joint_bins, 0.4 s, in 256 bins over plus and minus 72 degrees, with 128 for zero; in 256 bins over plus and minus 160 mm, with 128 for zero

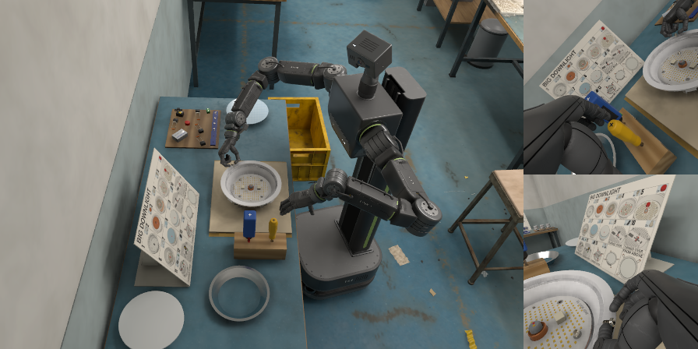R joints 73 48 -94 95 112 -19 19, 545 -65 79, -21 71 -67, 95 31 3, 9, tips 15 24 90, 15 55 92, 5 36 62, -8 33 55, -18 33 50. L joints 135 93 -118 126 92 -68 9, 419 332 238, 0 0 -100, -91 42 0, 81, tips 13 10 103, 18 -89 104, 3 -90 105, -11 -90 102, -24 -88 86. Torso joints 691. Base. Camera 847 1166 1410, -22 -64 -74, -96 28 5

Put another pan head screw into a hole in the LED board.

105 125 154 119 154 117 105 28 128 128 128 128 128 128 128 128 128 128 128 128 128 128 128 128 128 128 128 128 128 128 255 128 128 128 128 128 128 128 128 128 128 128 128 128 128 128 128 128 128 128
